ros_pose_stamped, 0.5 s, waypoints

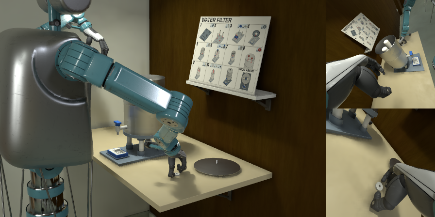R 497 -103 0, 0 0 -100, 93 36 0, 21, tips 16 22 106, 17 72 107, 6 44 73. L 410 479 436, 0 0 -100, -64 76 0, 47, tips 16 -16 124, 24 -78 125, 6 -78 125. Base. Camera -333 -1284 618, 53 82 -23, 84 -54 1
right_pose: {position: {x: 0.4966, y: -0.1027, z: -0.0001}, orientation: {x: 0.565, y: 0.825, z: -0.002, w: 0.000}}
right_gripper: {position: 0.0211}
right_thumb: {thumb_x: 0.0164, thumb_y: 0.0218, thumb_z: 0.1061}
right_index: {index_x: 0.0167, index_y: 0.0720, index_z: 0.1074}
right_middle: {middle_x: 0.0062, middle_y: 0.0438, middle_z: 0.0734}
left_pose: {position: {x: 0.4098, y: 0.4791, z: 0.4362}, orientation: {x: -0.343, y: 0.939, z: 0.001, w: 0.000}}
left_gripper: {position: 0.0469}
left_thumb: {thumb_x: 0.0157, thumb_y: -0.0159, thumb_z: 0.1244}
left_index: {index_x: 0.0238, index_y: -0.0775, index_z: 0.1249}
left_middle: {middle_x: 0.0060, middle_y: -0.0781, middle_z: 0.1248}
base: {forward: 0.0000, left: 0.0000, turn_left: 0.000}

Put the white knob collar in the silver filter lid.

right_pose: {position: {x: 0.4965, y: -0.1021, z: -0.0023}, orientation: {x: 0.565, y: 0.825, z: -0.002, w: 0.000}}
right_gripper: {position: 0.0151}
right_thumb: {thumb_x: 0.0174, thumb_y: 0.0260, thumb_z: 0.1061}
right_index: {index_x: 0.0171, index_y: 0.0685, index_z: 0.1074}
right_middle: {middle_x: 0.0062, middle_y: 0.0437, middle_z: 0.0749}
left_pose: {position: {x: 0.4098, y: 0.4792, z: 0.4361}, orientation: {x: -0.343, y: 0.939, z: 0.001, w: 0.000}}
left_gripper: {position: 0.0466}
left_thumb: {thumb_x: 0.0162, thumb_y: -0.0157, thumb_z: 0.1243}
left_index: {index_x: 0.0238, index_y: -0.0773, index_z: 0.1249}
left_middle: {middle_x: 0.0058, middle_y: -0.0786, middle_z: 0.1247}
base: {forward: 0.0001, left: 0.0002, turn_left: 0.000}
